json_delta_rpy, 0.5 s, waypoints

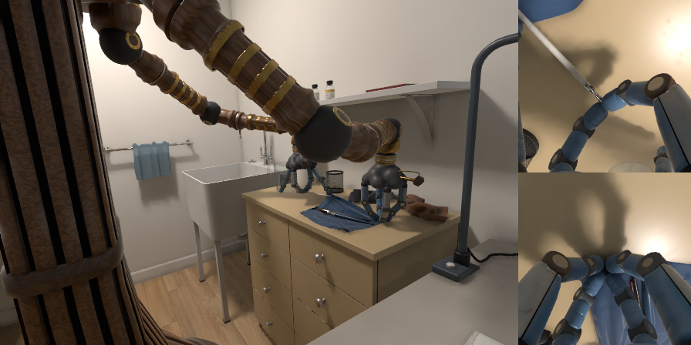R 747 -258 166, 0 5 -100, -70 71 4, 11, tips 0 -15 179, 15 0 179, 0 16 179, -16 0 179. L 706 87 188, 3 -8 -100, -96 -28 0, 0, tips 0 10 163, 121 0 175, 0 -8 162, -131 0 170. Base. Camera 0 -781 494, 48 86 -18, 86 -50 -7

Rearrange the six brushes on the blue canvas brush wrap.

{"right": {"position": {"x": -0.1, "y": -0.6, "z": -2.8}, "rotation": {"roll": 0.1, "pitch": 0.1, "yaw": 0.0}, "grip": 0.09, "thumb": {"thumb_x": 0.0, "thumb_y": -5.0, "thumb_z": 2.8}, "index": {"index_x": 0.8, "index_y": 0.4, "index_z": 0.5}, "middle": {"middle_x": 0.1, "middle_y": -0.1, "middle_z": 0.0}, "ring": {"ring_x": -0.1, "ring_y": 0.0, "ring_z": -0.3}}, "left": {"position": {"x": -10.6, "y": 21.0, "z": 6.8}, "rotation": {"roll": 1.3, "pitch": 0.7, "yaw": 3.9}, "thumb": {"thumb_x": 0.0, "thumb_y": -3.4, "thumb_z": -2.7}, "index": {"index_x": -0.3, "index_y": 0.2, "index_z": 0.2}, "middle": {"middle_x": -0.3, "middle_y": 4.3, "middle_z": -2.9}, "ring": {"ring_x": -1.6, "ring_y": 0.0, "ring_z": -0.6}}, "base": {"forward": 0.2, "left": -0.1, "turn_left": 0.0}}
